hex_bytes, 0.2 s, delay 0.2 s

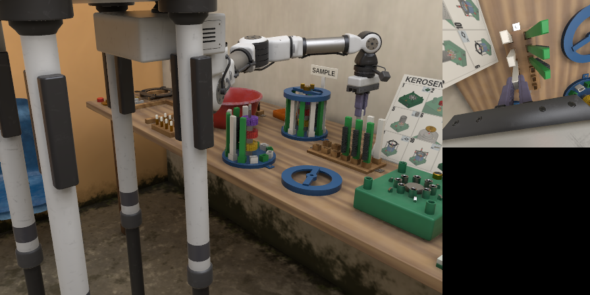R 454 395 1363, 0 100 -2, -78 -1 -63, 11. Base. Camera 558, 0 35 93, 100 0 0

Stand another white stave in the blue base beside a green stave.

6EA93575480B8056A7FFF800800800
